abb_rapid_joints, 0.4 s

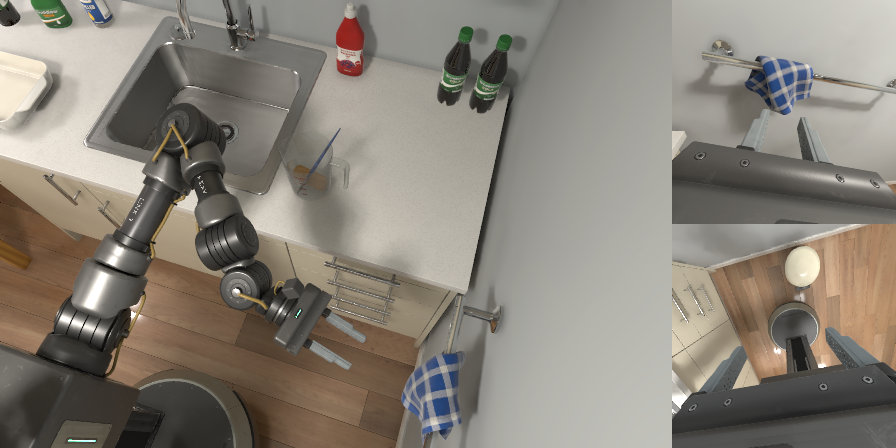R joints 159 -3 -120 99 -39 62 -157, 386 19 1169, 0 0 -100, 0 -100 0, 110. L joints -17 106 32 141 -28 -36 -54, 528 349 1154, 96 -21 -18, -22 -98 0, 40. Torso joints 639. Camera 565 207 1960, -15 40 -90, 95 31 -2
T_ROB_R: MoveAbsJ [158.7,-3.2,-119.5,98.5,-39.0,62.4,-156.6], vmax, fine, tool0;
T_ROB_R: g_MoveTo 110.0;
T_ROB_L: MoveAbsJ [-16.9,105.7,32.0,140.8,-28.2,-36.3,-54.4], vmax, fine, tool0;
T_ROB_L: g_MoveTo 40.2;
Set_torso [639.0];

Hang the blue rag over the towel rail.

Stop;
